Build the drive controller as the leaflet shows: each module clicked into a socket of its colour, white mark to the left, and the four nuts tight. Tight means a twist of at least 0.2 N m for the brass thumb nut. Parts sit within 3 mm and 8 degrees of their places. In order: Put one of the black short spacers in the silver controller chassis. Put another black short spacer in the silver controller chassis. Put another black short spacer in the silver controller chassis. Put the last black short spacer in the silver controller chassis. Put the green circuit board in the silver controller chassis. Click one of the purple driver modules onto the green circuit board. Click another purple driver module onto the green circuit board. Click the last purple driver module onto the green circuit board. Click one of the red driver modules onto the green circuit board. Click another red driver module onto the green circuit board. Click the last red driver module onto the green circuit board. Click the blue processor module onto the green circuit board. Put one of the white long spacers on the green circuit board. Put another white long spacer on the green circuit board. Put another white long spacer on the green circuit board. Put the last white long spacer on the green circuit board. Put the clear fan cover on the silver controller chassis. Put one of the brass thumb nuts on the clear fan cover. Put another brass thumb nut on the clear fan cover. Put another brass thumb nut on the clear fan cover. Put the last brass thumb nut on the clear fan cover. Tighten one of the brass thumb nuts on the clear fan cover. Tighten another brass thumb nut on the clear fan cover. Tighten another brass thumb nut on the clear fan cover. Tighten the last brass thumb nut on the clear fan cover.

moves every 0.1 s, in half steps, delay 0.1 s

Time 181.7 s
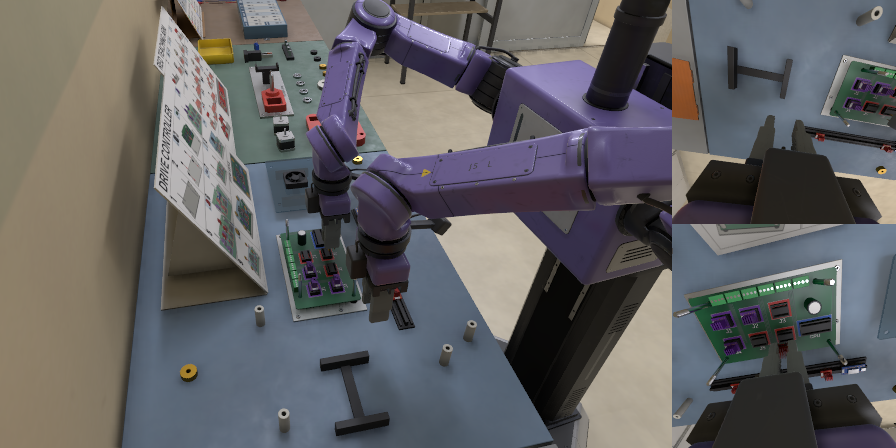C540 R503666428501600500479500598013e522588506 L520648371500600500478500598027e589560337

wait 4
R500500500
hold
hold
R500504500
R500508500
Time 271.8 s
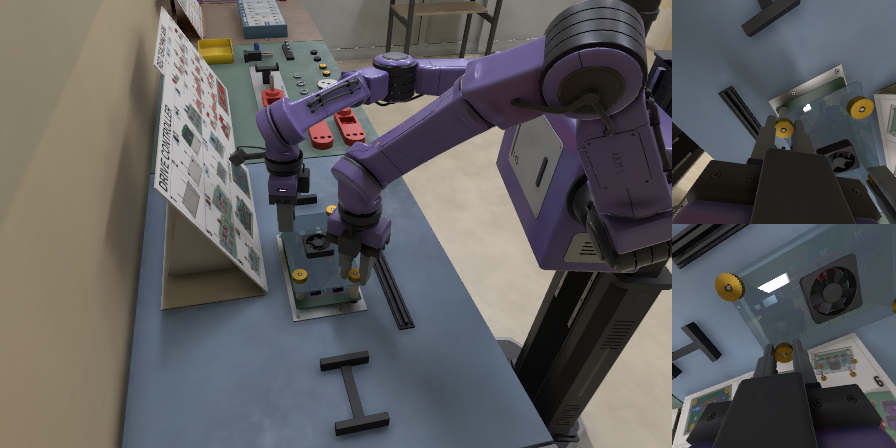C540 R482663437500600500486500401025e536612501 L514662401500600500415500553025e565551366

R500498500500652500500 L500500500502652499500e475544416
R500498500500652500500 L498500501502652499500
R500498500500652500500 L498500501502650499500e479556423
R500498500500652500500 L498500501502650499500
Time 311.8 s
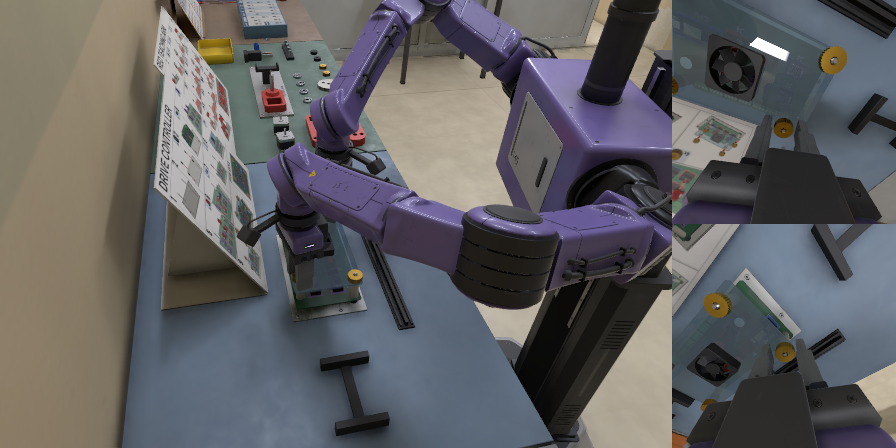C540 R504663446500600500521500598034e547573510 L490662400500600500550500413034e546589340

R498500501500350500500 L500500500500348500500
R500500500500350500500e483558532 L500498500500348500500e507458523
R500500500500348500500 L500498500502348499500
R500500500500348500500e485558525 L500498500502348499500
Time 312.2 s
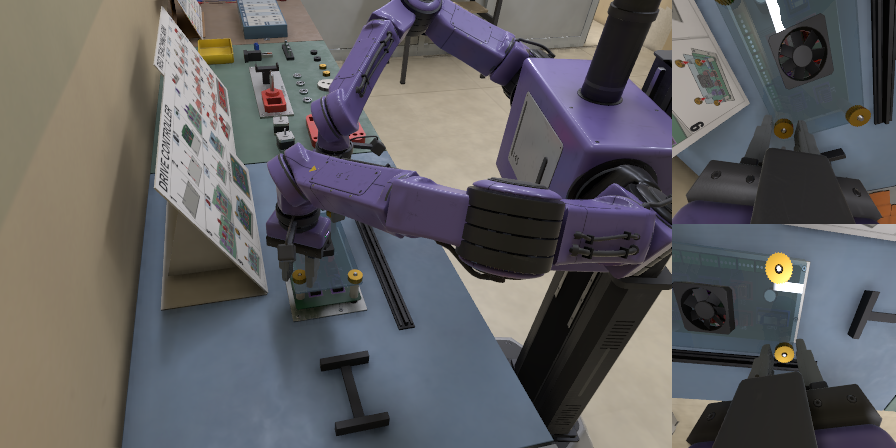C540 R504663446500600500443500582034e544582516 L490663400500600500598500478034e547582343

R500500500500348500500 L500500500500348500500
R500500500500348500500e489554520 L500500500499348498500e508454539
R500500500501348502500 L500500500499348498500
R501500502500348500500e492552515 L500498500500348500500e511458543
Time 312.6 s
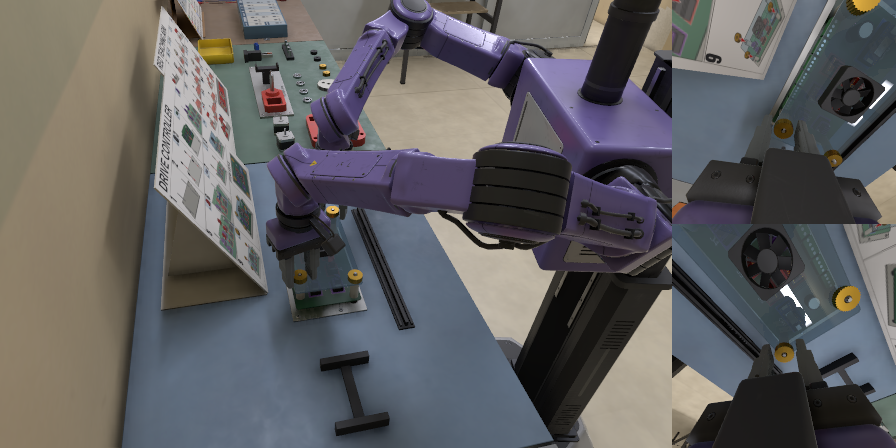C540 R504662446500600500401500513034e542590519 L490663400500600500582500557034e548575349

R500500500500348500500 L500498500500348500500
R500500500500348500500e493554511 L500498500500348500500
R500500500498348501500 L500500500500348500500
R500500500498350501500e496552507 L500500500500348500500e513462557
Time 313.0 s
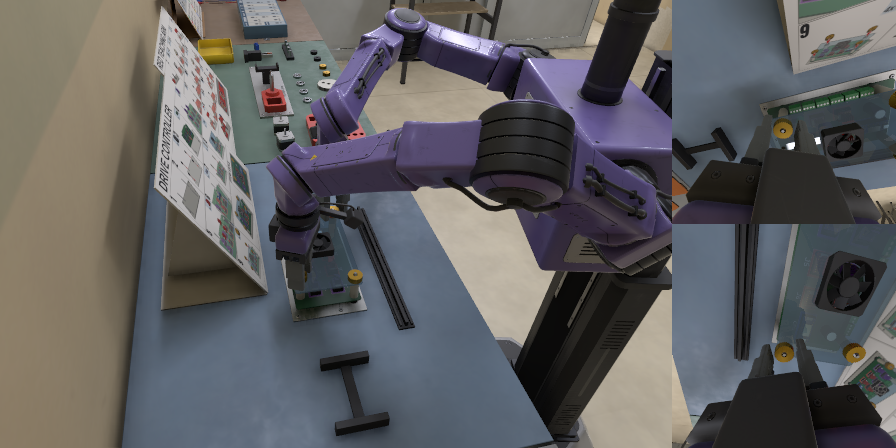C540 R504662446500600500424500435034e541598521 L490663400500600500513500599034e550568356

R501500502500350500500 L500500500500348500500
R500500500500348500500e496552501 L500498500500348500500
R500500500501348502500 L502498499500350500500
R500502500500356500500e498550501 L500498500500356500500e514478562
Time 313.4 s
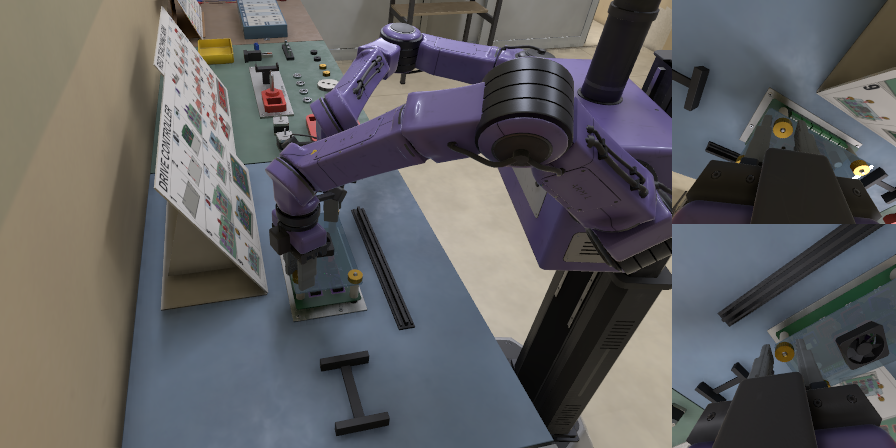C540 R504662446501600500496500400034e540605522 L490663400500600500436500577034e552562366

R500502500500394500500 L500500500500396500500
R500500500 L500500500500440500500
R499498498500476500500
hold
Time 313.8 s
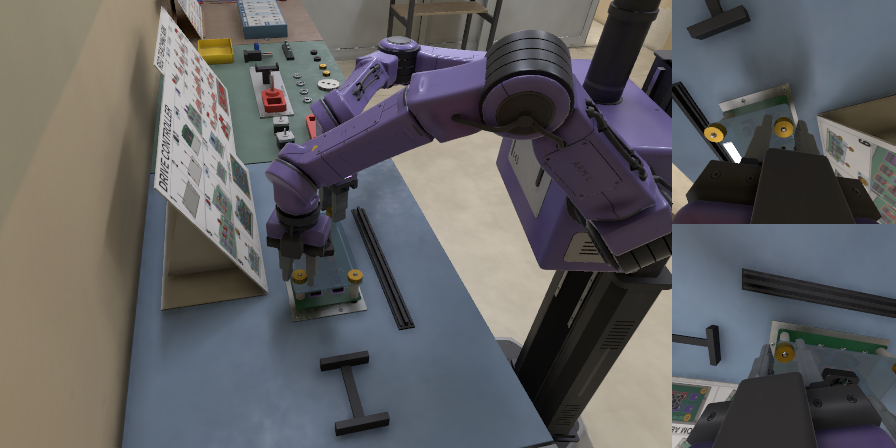C540 R504663446500600500557500418034e540612522 L490663400500600500403500523034e554560374

hold
L500500500500500500500
R501500502498526501466 L500500500500524500466
R500500500500570500500e501482502 L500500500500568500500
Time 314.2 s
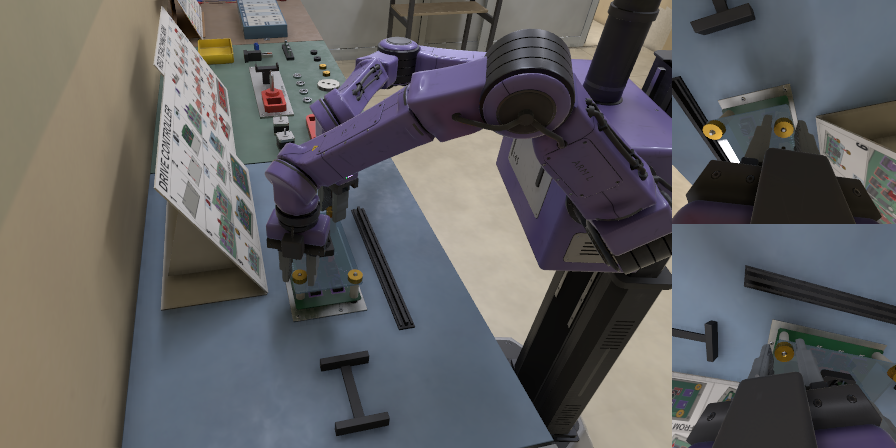C540 R504662446501600500559500419034e540612522 L490662400500600500402500520034e554560374

R500500500500612500500 L500500500500612500500
R500500500500638500500 L500500500500640500500
R500500500500648500500e502452499 L500500500500650500500e486530431
R500500500500652500500 L500498500500652500500
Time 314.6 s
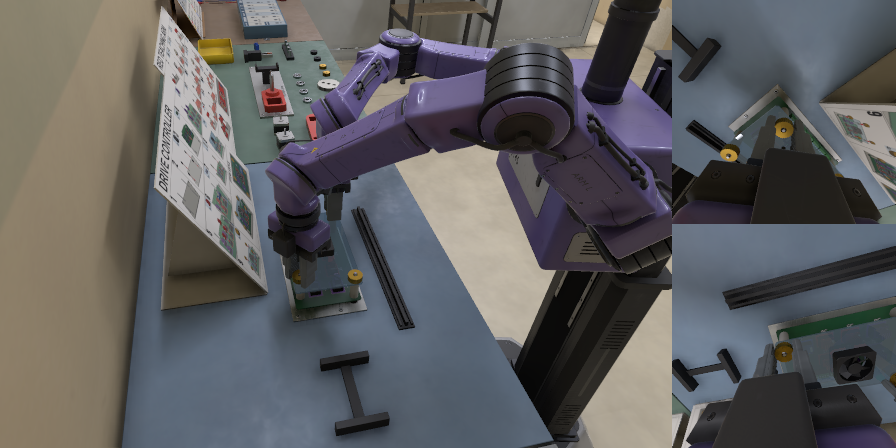C540 R504662446500600500507500400025e540608522 L490663400500600499428500570025e552561369

R500500500500652500500e502458493 L498498501502652499500
R500500500500652500500 L498498501502650499500
R500500500500652500500e505454490 L498498501502650499500e486544439
R500500500500652500500 L498498501502650499500
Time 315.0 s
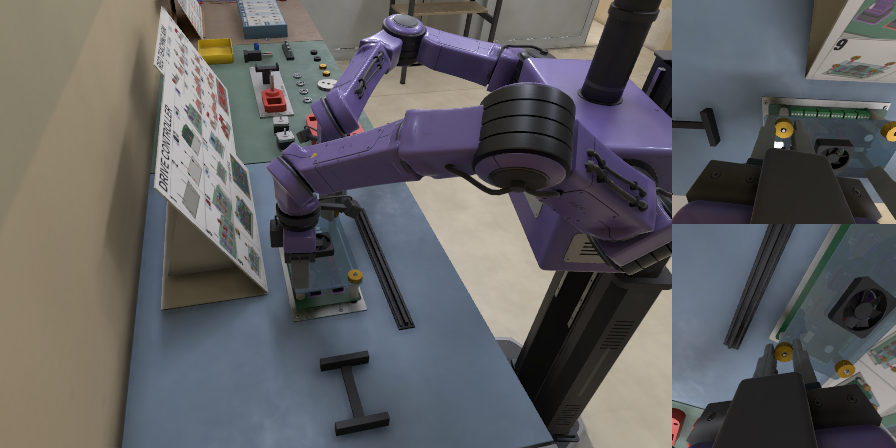C540 R504663446500600500431500427025e541600522 L490663400500600500503500600025e550567358

R500500500500652500500e507452488 L498498501502652499500
R500500500500652500500 L499498502502652501500
R500500500500652500500e509452483 L499498502502652501500e491550455
R500500500500652500500 L499498502502652501500
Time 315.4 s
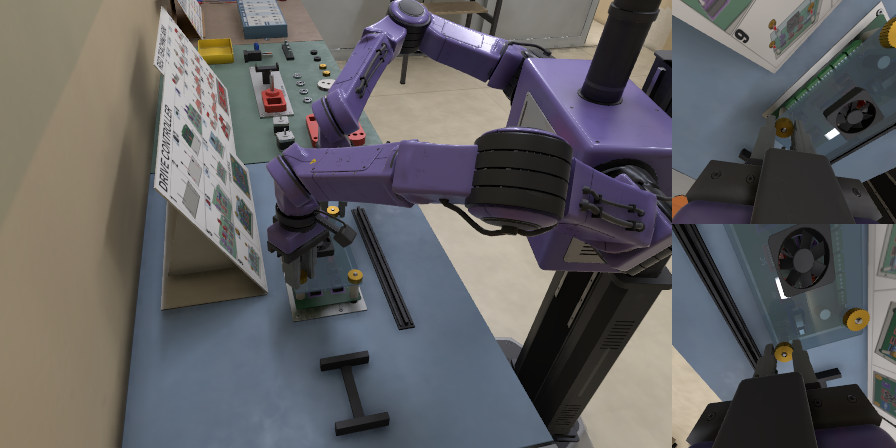C540 R504663446500600500400500502025e542592520 L490663400500600500575500566025e548574350

R500500500500652500500e512450478 L499498502500652500500
R500500500500652500500 L499498502500652500500
R500500500500652500500e513450473 L501498502500652500500e491548471
R500500500500652500500 L501498502502652499500
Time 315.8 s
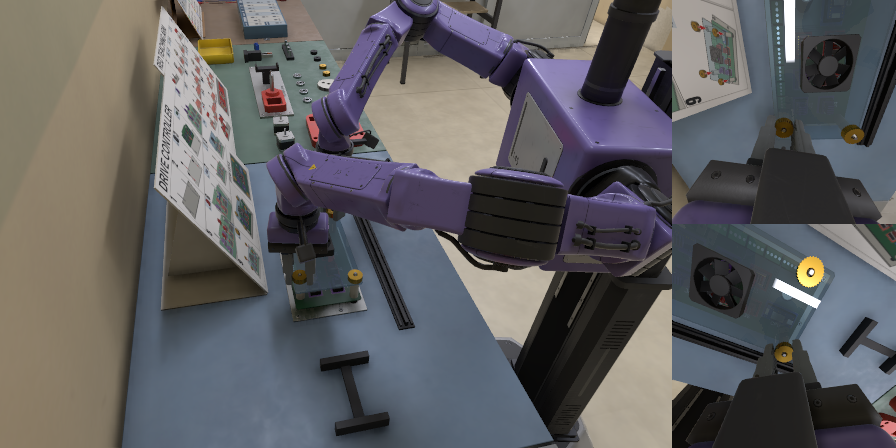C540 R504663446500600500434500575025e544584517 L490663400500600499599500489025e547581345

R500500500500652500500e517450466 L501498502502652499500
R500498500500652500500 L501498502502652499500
R500498500500652500500e522452460 L501498502502652499500e495544483
R500498500500652500500 L501498502502652499500
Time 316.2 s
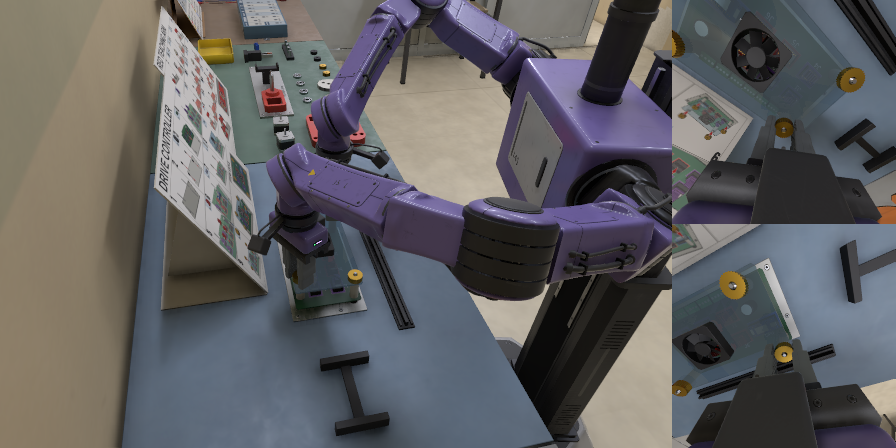C540 R504663446500600500510500599025e546576512 L490663400500600500559500419025e546588341

R500498500500652500500e524454453 L501498502500652500500
R500498500500652500500 L502498499500652500500
R500498500500652500500e528456446 L502498499500652500500e497540488
R500498500502652499500 L502498499500652500500
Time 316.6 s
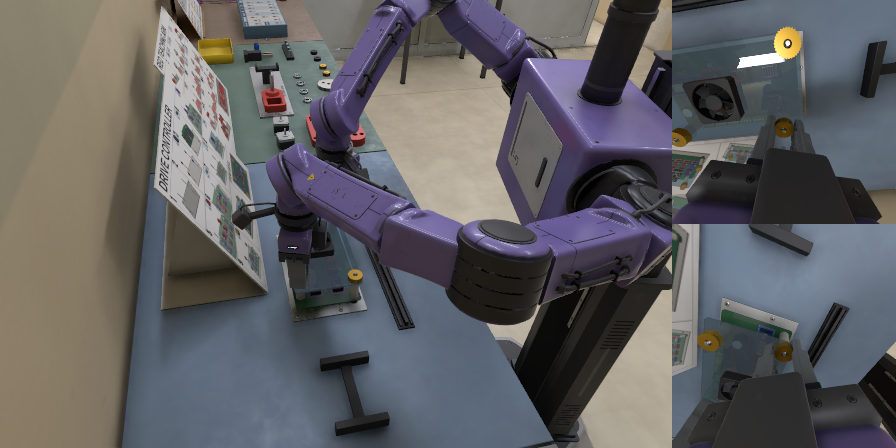C540 R504663446500600500580500559025e550568505 L490663400500600500480500402025e545594339

Re527466444 L502498499502602499500
R500498500502516501500 L502498499502514499500
R500498500501428502510 L502498499500428500510e502486501
R500498500501374502509 L502498499500374500509
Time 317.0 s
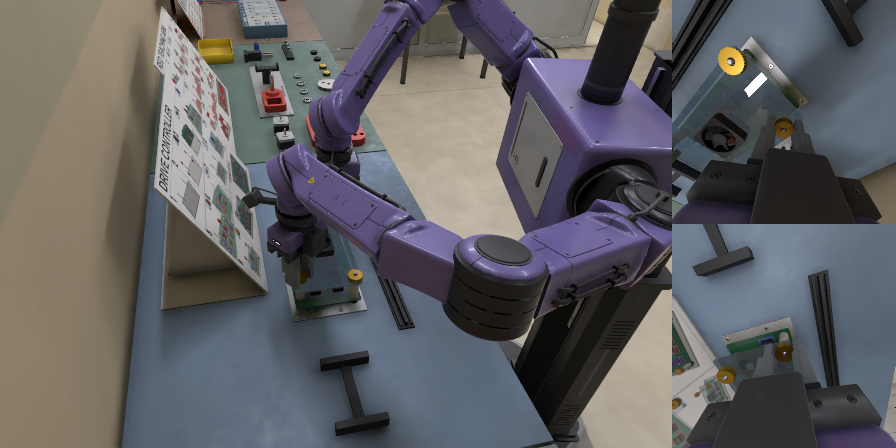C540 R504663446500600500599500516027e554562496 L490663400500600500438500421025e545599337

R500500500500354500500e471538557 L502498499500354500500
R500500500500348500500 L500500500500348500500
R500500500500348500500e471548557 L500500500500348500500e504462513
R500500500500348500500 L498500501500348500500
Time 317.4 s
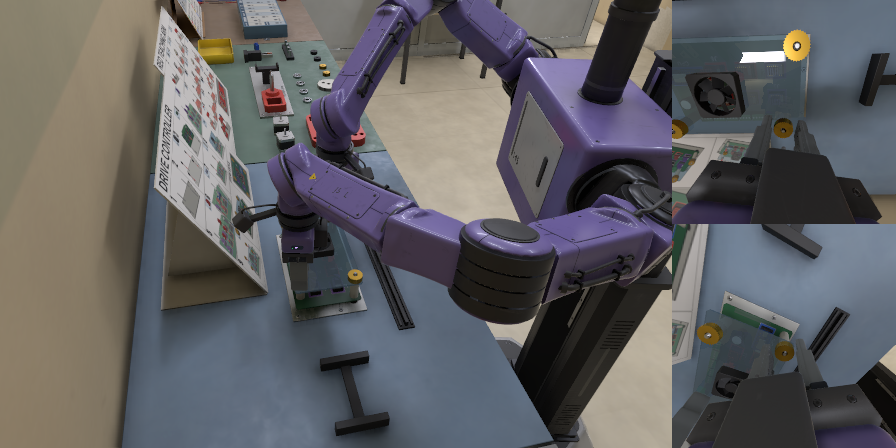C540 R505662446500600500559500581034e551567503 L490663400500600500510500401034e545594338

R501500502500348500500e475554549 L500498500500348500500
R501500502500348500500 L500498500500348500500
R500500500500348500500e477556540 L500498500500348500500e506460519
R498500501500348500500 L500500500500348500500
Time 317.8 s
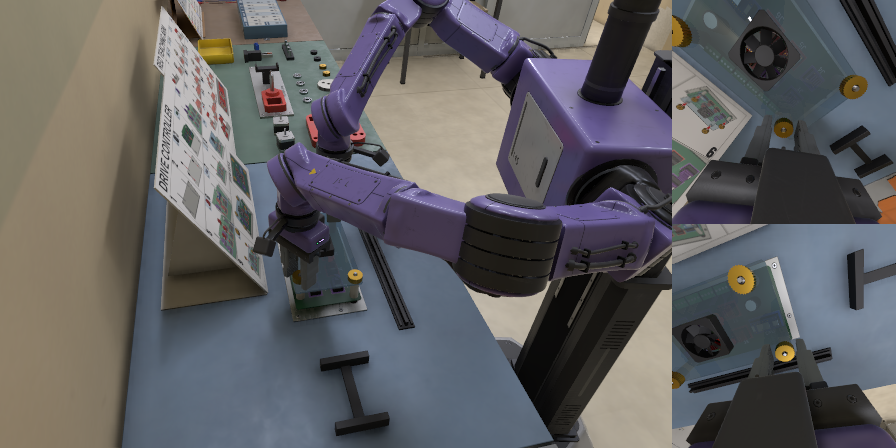C540 R505662446500600500480500598034e547575511 L490662400500600500580500440034e546587341

R500500500500348500500e483554532 L501500502502348499500
R498500501500350500500 L500500500500348500500
R500500500500350500500e485556527 L500498500500348500500e507456531
R500500500500348500500 L500498500499348498500
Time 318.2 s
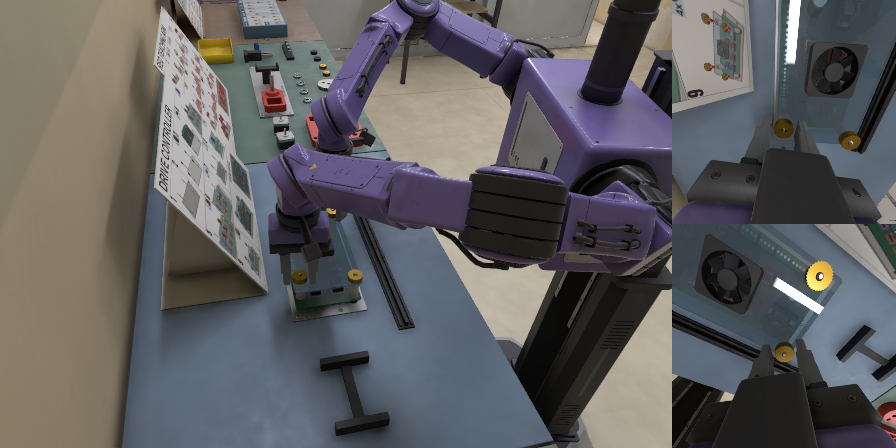C540 R504662446500600500414500552034e544583516 L490663400500600500598500519034e547580345

R501500502500348500500e488556522 L500498500500348500500
R500500500500348500500 L500500500500348500500
R500500500500348500500e492554517 L500500500500348500500e511456545
R500500500500348500500 L500500500500348500500
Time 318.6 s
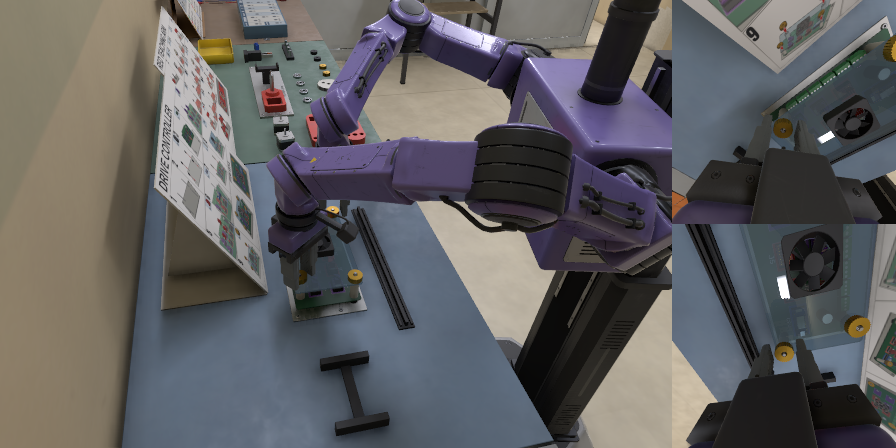C540 R504662446500600500404500472034e542592520 L490663400500600500552500585034e548573351

R500502500498348501500e493554512 L500498500502348499500
R500500500498348501500 L500498500500348500500
R500500500498348501500e497552509 L500498500500348500500e515464556
R501500502501348502500 L500500500500348500500
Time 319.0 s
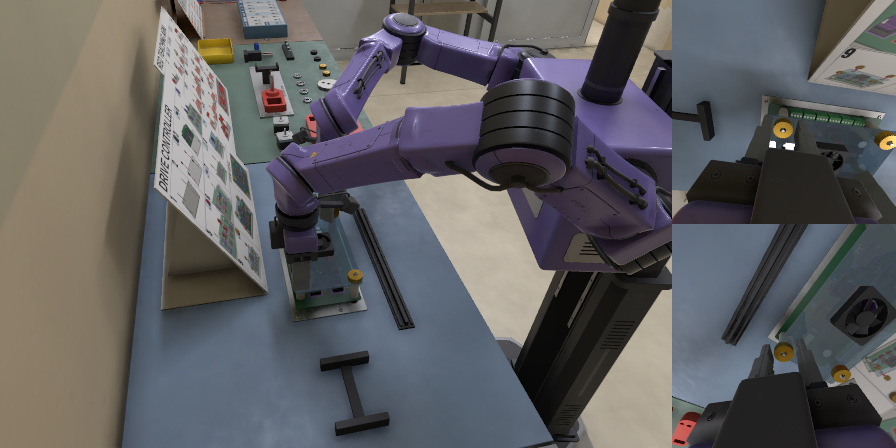C540 R504662446501600500456500410034e541600522 L490663400500600500472500596034e550566359

R501500502501348502500e497550505 L500500500500348500500
R500500500501350502500 L500500500500348500500
R500500500500374500500e498542501 L500500500500374500500
R500502500500418500500 L500498500500418500500
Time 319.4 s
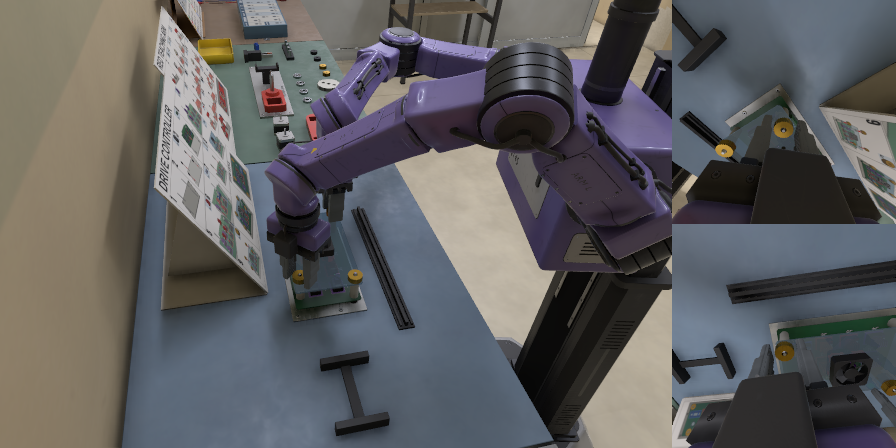C540 R504662446500600500536500407034e540607522 L490663400500600500410500544034e553561369

hold
hold
R501500498
hold
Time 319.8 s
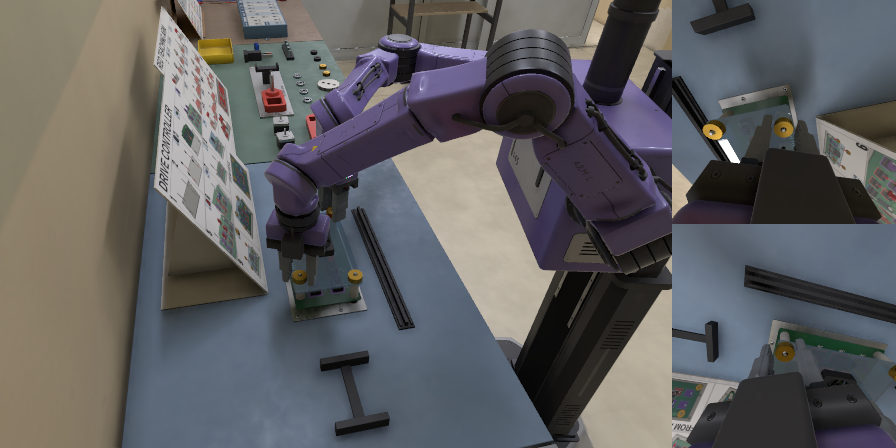C540 R504663446500600500559500419034e540610522 L490662400500600500402500520034e554560374

R502498499500500500500
hold
R500500500500524500466 L500500500500524500466
R500500500500568500500e500480500 L500500500500568500500e492510465
R500500500500612500500 L500500500500612500500
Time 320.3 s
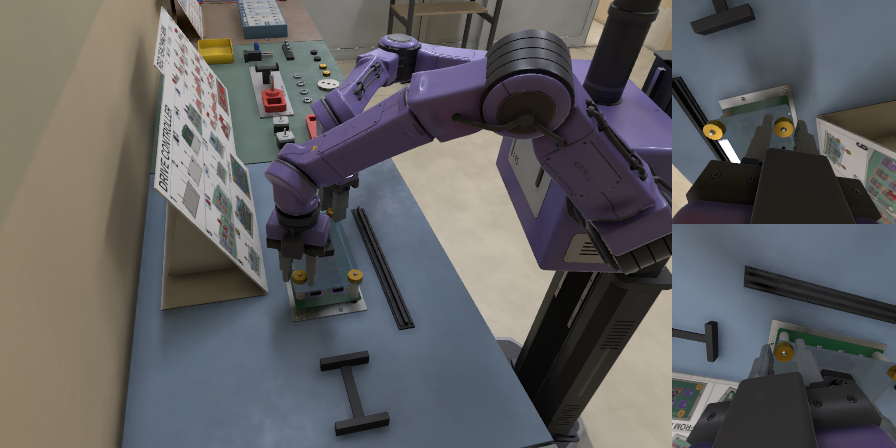C540 R505662446500600500558500418033e540610522 L490662400500600500402500522025e554560374

R500500500500638500500e502460499 L500500500500638500500
R500500500500648500500 L500500500500648500500
R500500500500652500500e503456497 L500500500502652499500e486536431
R500500500500652500500 L498500501502652499500
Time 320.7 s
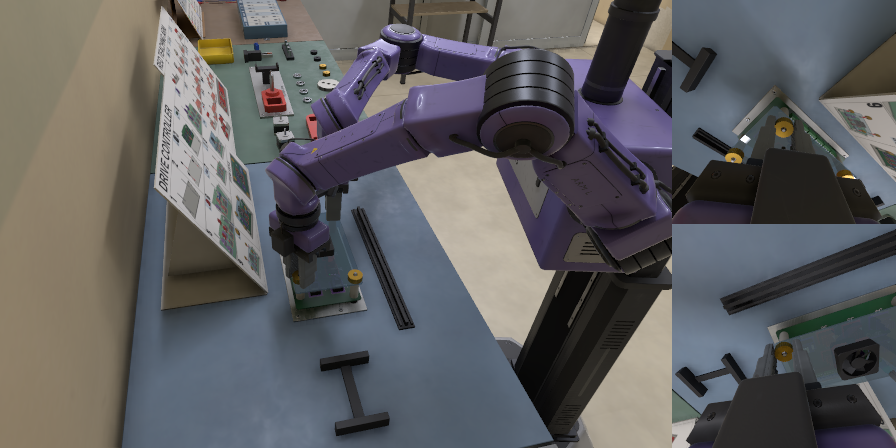C540 R505662446500600500497500400025e540604522 L490662400500600499436501576025e552563365

R500500500500652500500e506454492 L498500501502652499500e484544434
R500500500500652500500 L498500501502652499500
R500500500500652500500e507452489 L498500501502652501500
R500500500500652500500 L498500501502652501500
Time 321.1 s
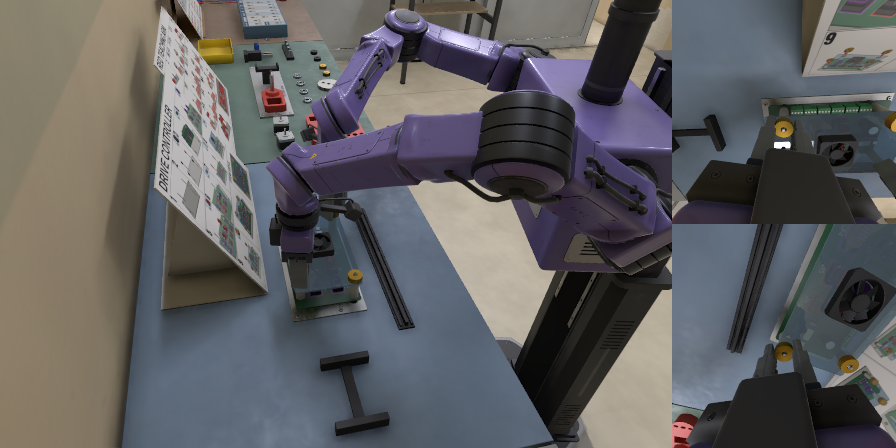C540 R505662446500600500424500435025e541597521 L490663400500600499513501599025e550569355

R500500500500652500500e510452485 L499500502502650501500e490550451
R500500500500652500500 L499500502500650500500
R500500500500652500500e511452480 L499498502500652500500
R500500500500652500500 L499498502500652500500
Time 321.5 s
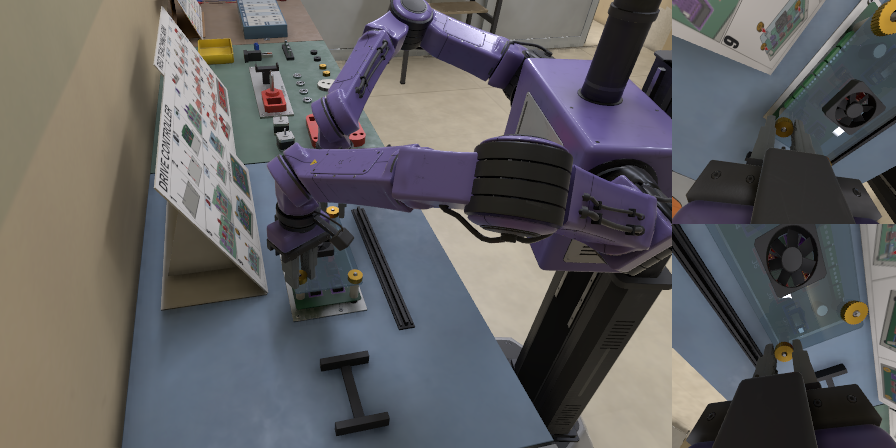C540 R504663446500600500401500512025e542589519 L490663400500600500582500558025e548576348

R500500500500652500500e513448473 L499498502502652499500e492550467
R500500500500652500500 L501498502502652499500
R500500500500652500500e517448468 L501498502502652499500
R500500500500652500500 L501498502502652499500
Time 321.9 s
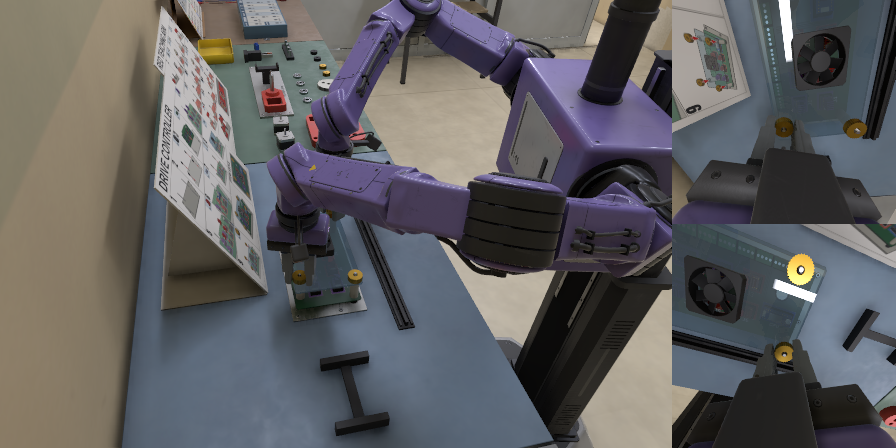C540 R504663446500600500442500581025e545580515 L490663400500600500598500479025e547583343

R500500500500652500500e522452460 L501498502502652499500e494546481
R500500500500652500500 L501498502500652500500
R500500500500652500500e524454453 L501498502500652500500
R500500500500652500500 L501498502500652500500
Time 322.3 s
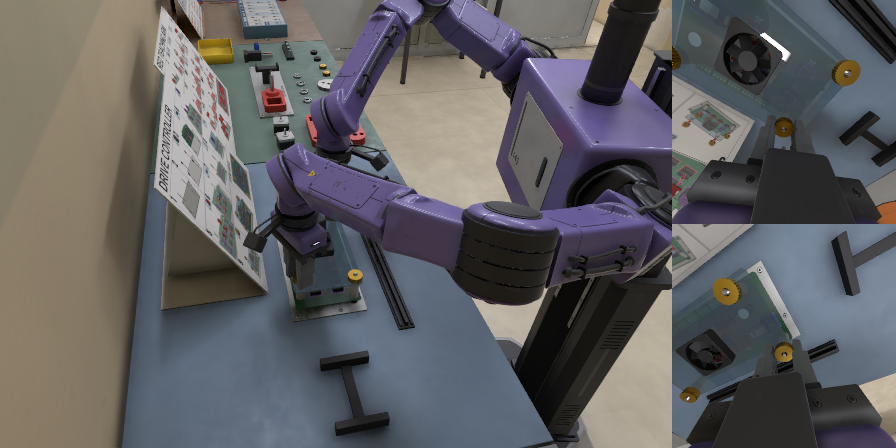C540 R504663446500600500521500598025e548572509 L490663400500600500550500414025e546590340

R500500500500652500500e526456446 L500498500500652500500e496542487
R500498500502652499500 L502498499502652499500
R500498500502652499500e530464439 L502498499502652499500
L502498499500602500500
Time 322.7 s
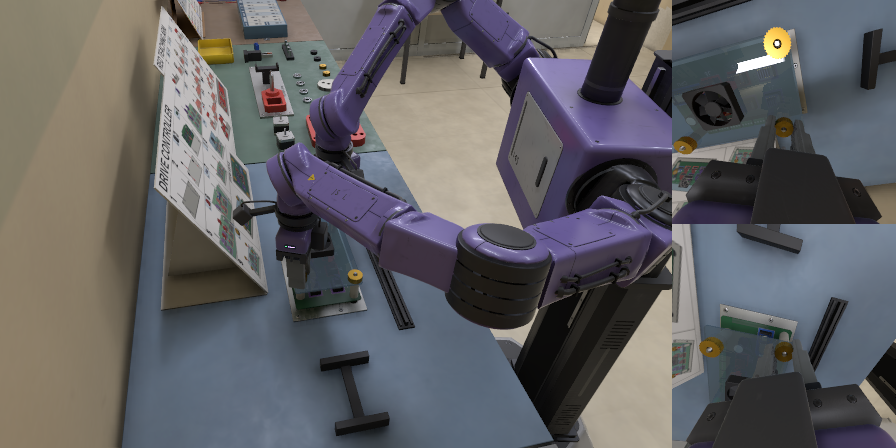C540 R504663446500600500586500551025e552565501 L490663400500600500470500405025e545596338

R500498500501516502500 L502498499500514500500
R500498500501428502510e484518530 L502498499500428500510e501484504
R500498500500374500509 L502498499500374500509
R500500500500354500500e470542559 L502500499500354500500
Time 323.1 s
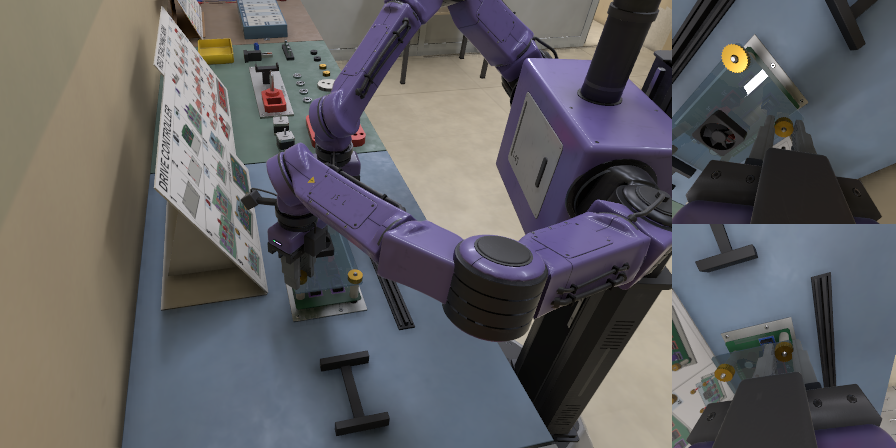C540 R504663446500600500597500523035e554563497 L490662400500600500444500417035e545598337

R498500501500348500500 L500500500500350500500
R500500500500348500500e470548555 L500500500500348500500e506462513
R500500500500348500500 L500500500500348500500
R501500502500348500500e475552549 L500500500500348500500
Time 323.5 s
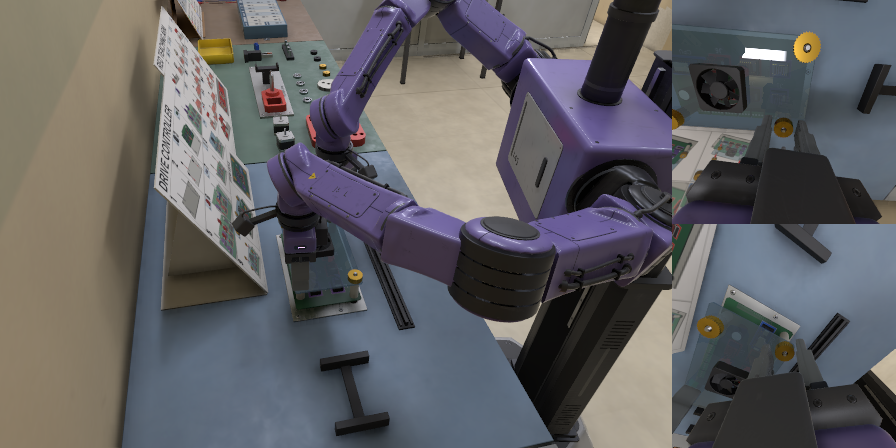C540 R504662446500600500550500587034e549569506 L490662400500600500520500402034e546592339

R500500500500348500500 L500500500500348500500
R498500501500348500500e479554542 L500500500500348500500e504460520
R500500500500348500500 L500498500500348500500
R500500500500350500500e483556534 L500498500500348500500
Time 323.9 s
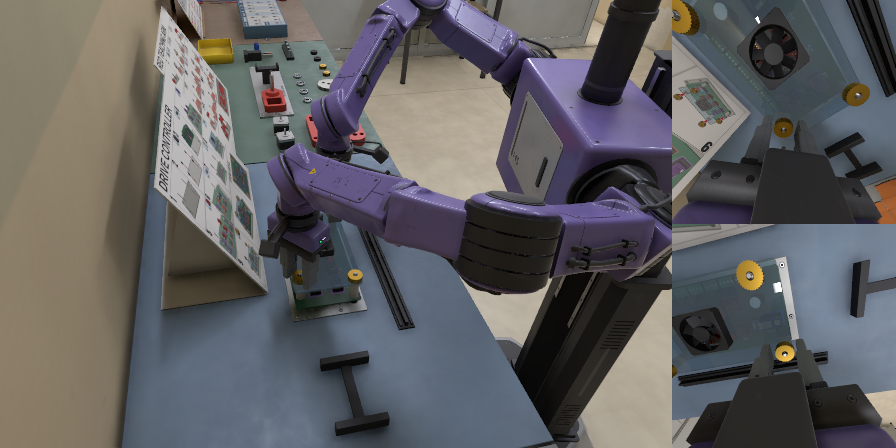C540 R505662446500600500470500595034e546577513 L490663400500600500586500449034e546586342

R500500500500350500500 L500498500500348500500
R501500502500350500500e487556527 L500500500500348500500e507458529
R500500500498348501500 L500500500502348499500
R500500500498348501500e487556520 L500500500502348499500
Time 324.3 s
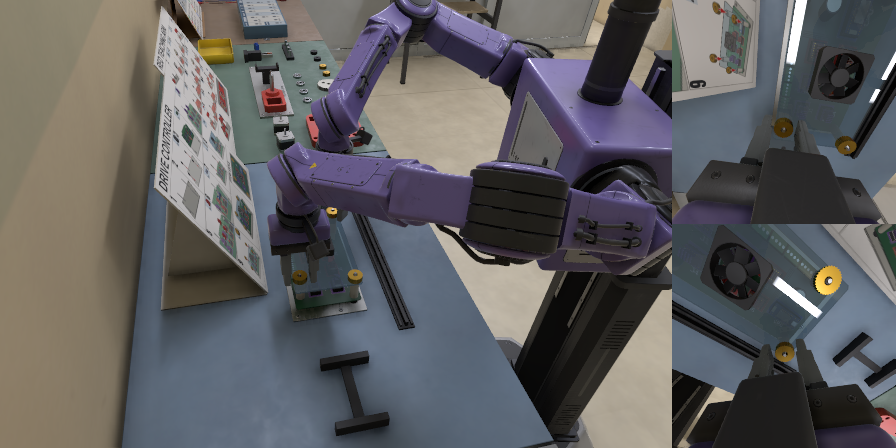C540 R504662446500600500410500543034e543586517 L490662400500600500596500529034e547579346

R500500500500348500500 L500500500500348500500
R500500500500348500500e492554515 L500498500499348498500e510456547
R501500502500348500500 L500498500499348498500
R500502500500348500500e493554511 L500498500500348500500e513460550
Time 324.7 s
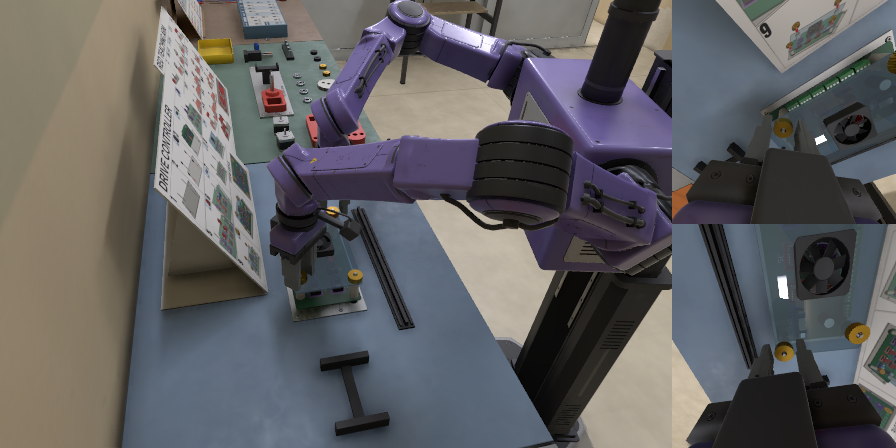C540 R504662446500600500407500462034e541594520 L490663400500600500543500590034e549571352

R500500500501348502500 L500498500500348500500
R500500500500348500500e497550509 L500500500500348500500
R500500500498348501500 L500500500500348500500
R500500500500348500500e497552505 L500500500500348500500e514468562
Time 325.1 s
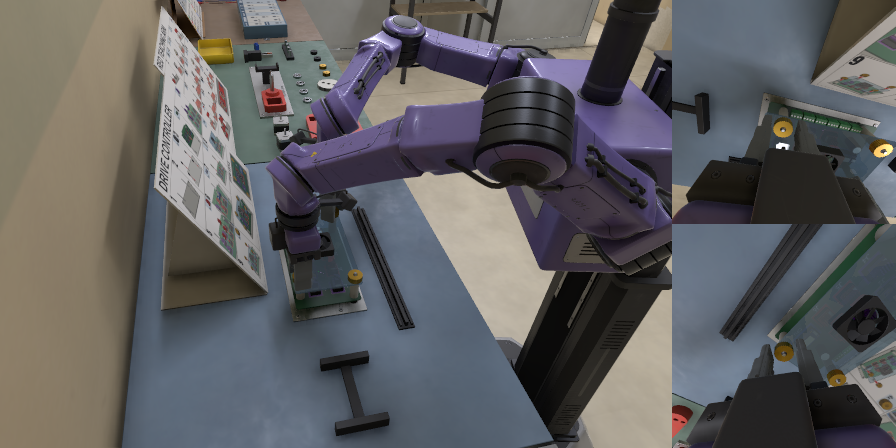C540 R504662446500600500466500406034e540601522 L490663400500600500462500593034e551565361

R500502500500348500500 L500498500500350500500
R500500500500374500500 L500498500500374500500
R500500500500418500500 L500498500500418500500
R500500500
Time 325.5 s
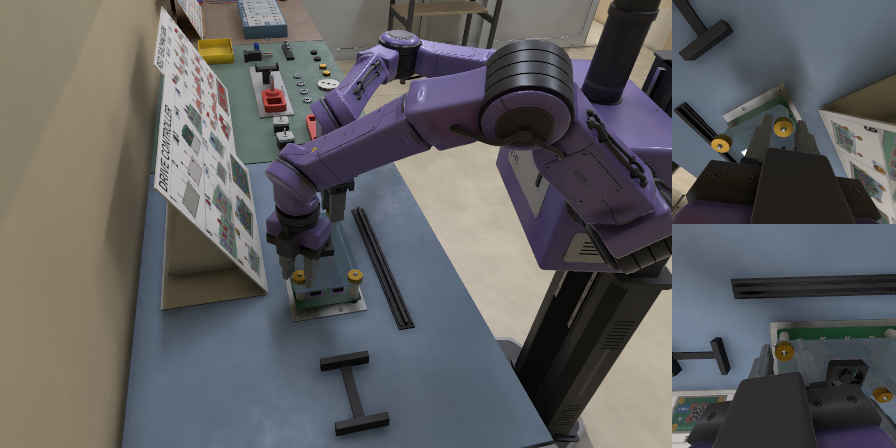C540 R504662446500600500545500410034e540609522 L490662400500600500407500537034e553560371

hold
hold
hold
R500500500500546500466e500492500 L500500500500546500466
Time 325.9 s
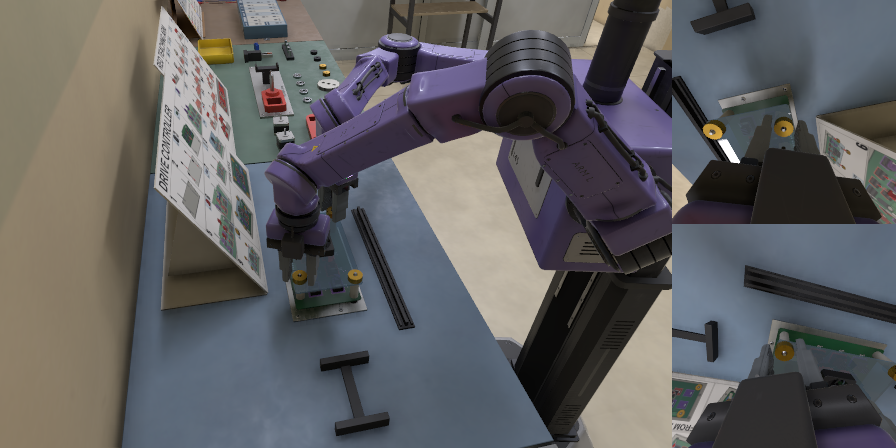C540 R504662446500600500559500419034e540610522 L490662400500600500402500520034e554560373

R500500500500592500500 L500500500500592500500
R500500500500632500500e502464501 L500500500500632500500e485524436
R500500500500646500500 L500500500500648500500
R500500500500650500500e504456499 L500500500500650500500
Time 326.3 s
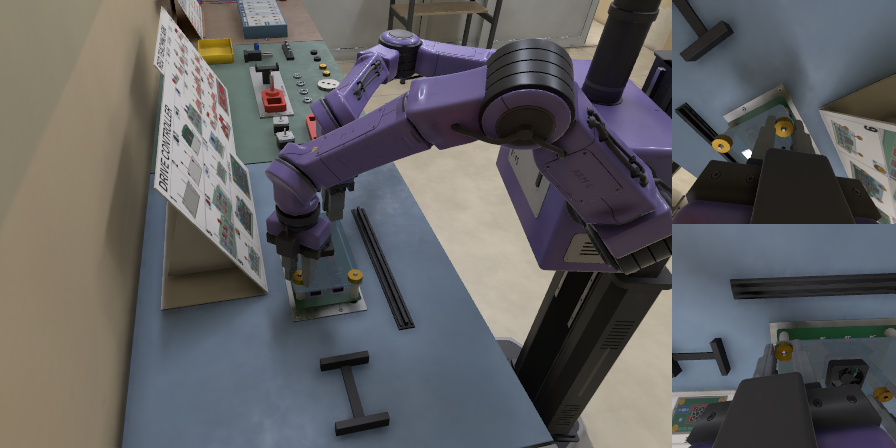C540 R504663446500600500526500404025e540607522 L490662400500600500415500553025e553561369

R500500500500652500500 L498500501500652500500
R500500500500652500500e505454494 L498500501502652499500e485542436
R500500500500652500500 L498500501502652499500
R500500500500652500500e505452490 L498500501502652499500e487548441
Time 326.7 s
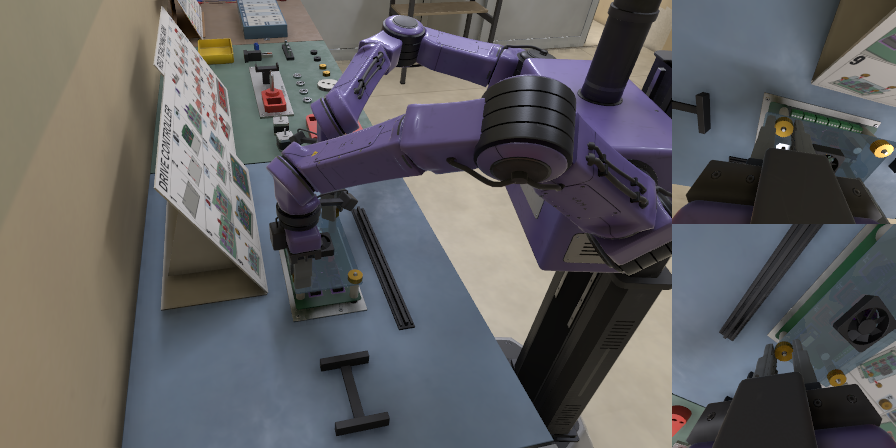C540 R504663446500600500447500415025e541600522 L490662400500600499482501598025e550566359

R500498500500652500500 L498500501502650499500
R500498500500652500500e508452485 L499500502502652499500
R499498498500652500500 L499500502502652499500
R499498498500652500500e511452480 L499500502502652499500e489550457
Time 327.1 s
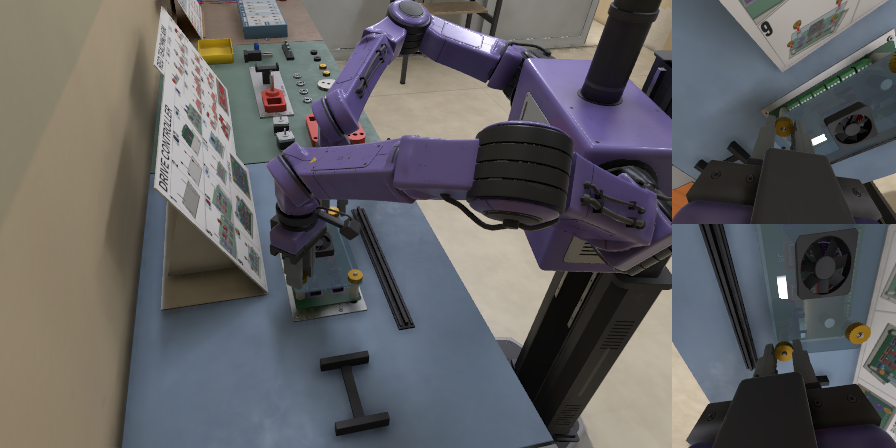C540 R504663446500600500402500481025e542592520 L490662400500600499560500580025e548573350

R499498498500652500500 L499500502502652499500
R499498498500652500500e513450475 L499500502502652499500
R499498498500652500500 L499500502502652499500
R499498498500652500500e516448470 L501500502502652499500e494548473
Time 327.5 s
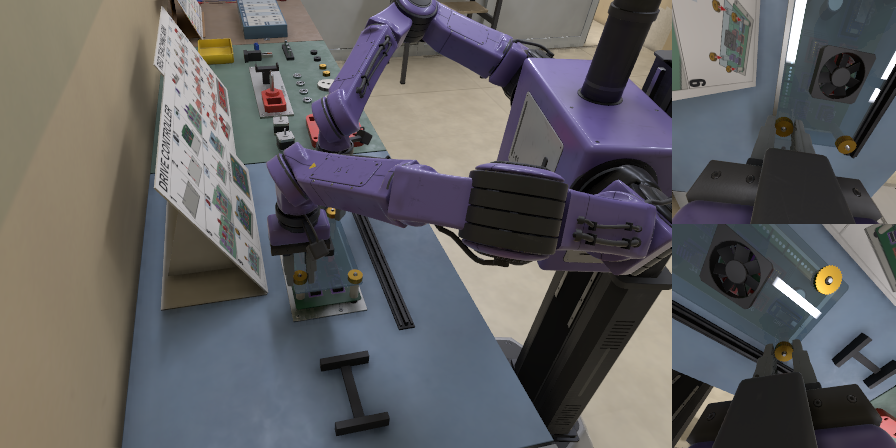C540 R505663446500600500420500560025e544584517 L490663400500600499600500509025e547581345

R499498498500652500500 L501500502502652499500
R499498498500652500500e520448463 L501500502502652499500
R500498500500652500500 L501500502502652499500
R500498500500652500500e525452457 L501500502502652499500e495544483
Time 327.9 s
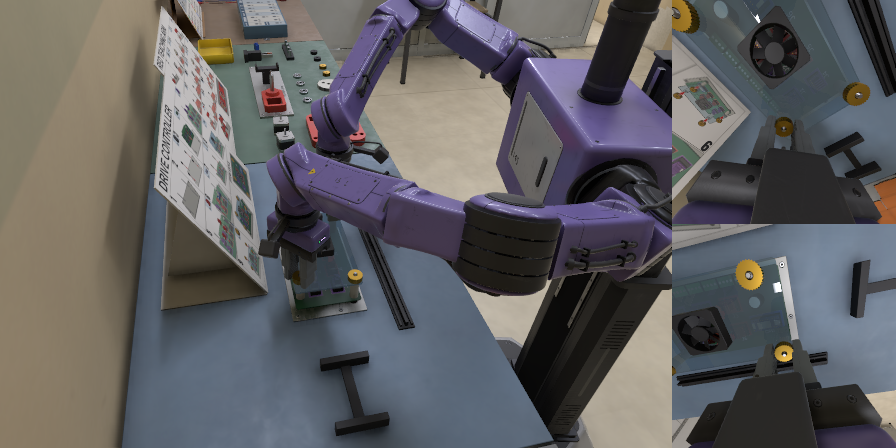C540 R505663446500600500490500599025e546575511 L490663400500600500574500433025e546588341

R500498500500652500500 L501498502502652499500
R500498500500652500500e527456450 L502498501500652500500
R500498500501652502500 L502498499500652500500
R500498500502652501500e528460441 L502498499500652500500e497542488
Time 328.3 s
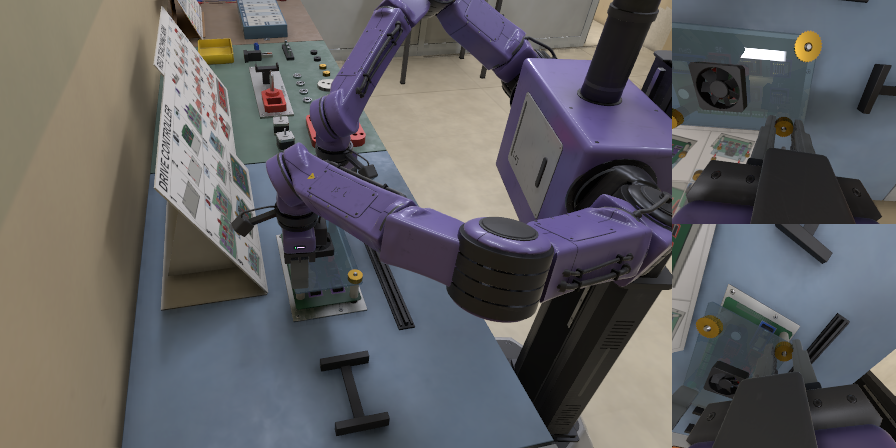C540 R505663446501600500566500575025e550568504 L490663400500600500501500400025e545594339

R500498500502638501500 L502498499500636500500
R500498500502560499500 L502498499500560500500
R500498500500470500510e493508512 L502498499500470500510
R500498500500396500509 L502498499500396500509
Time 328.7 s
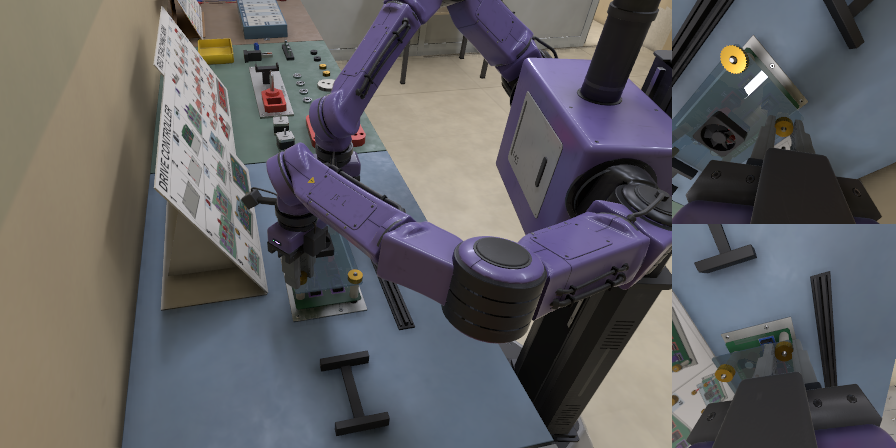C540 R504663446500600500599500511025e554562496 L490663400500600500434500425025e545600337

R501498502500362500500e471538557 L502498499500360500500e504468507
R501500502500350500500 L500500500500350500500
R500500500500348500500e471548557 L500500500500348500500
R500500500500348500500 L500500500500348500500
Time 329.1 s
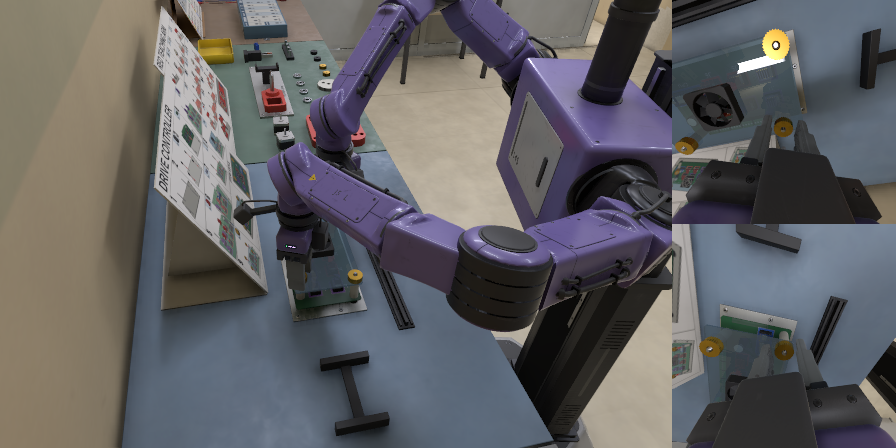C540 R505662446500600500574500567034e551567503 L490662400500600500490500401034e545595338

R500500500500348500500e473552550 L500500500500348500500e504462513
R498500501500348500500 L500500500500348500500
R500500500500348500500e477556542 L500500500500348500500
R498500501500350500500 L500500500500348500500
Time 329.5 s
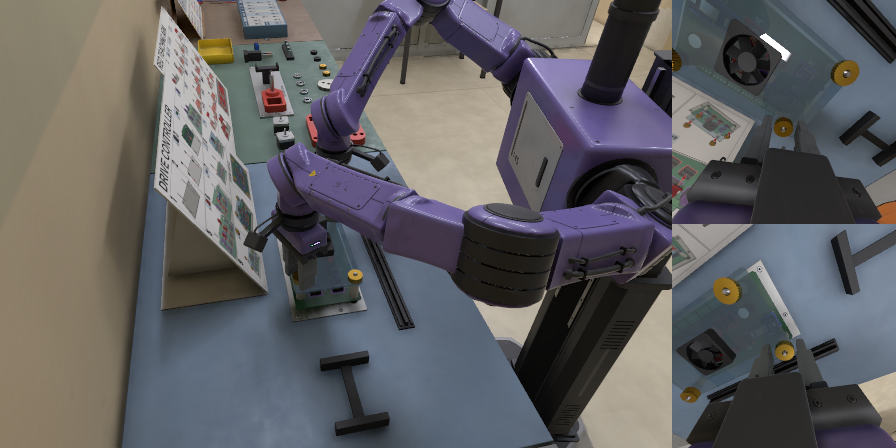C540 R505662446500600500500500600034e547574511 L490663400500600500566500425034e546589340

R500500500500350500500e483556534 L500498500500348500500e506458521
R500500500500350500500 L501498502500348500500
R500500500500348500500e485556527 L500498500500348500500
R500500500500348500500 L500500500500348500500
